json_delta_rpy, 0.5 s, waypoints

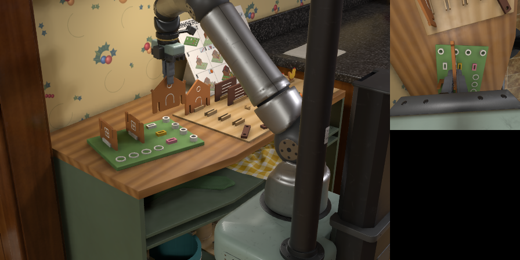R 616 -180 184, 0 0 -100, -99 15 0, 6. Base. Camera -479 946 748, 60 -68 -43, -75 -66 -1

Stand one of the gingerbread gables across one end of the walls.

{"arm": {"position": {"x": 14.5, "y": 159.4, "z": 10.1}, "rotation": {"roll": 0.4, "pitch": -0.1, "yaw": -6.9}, "grip": 0.00}}
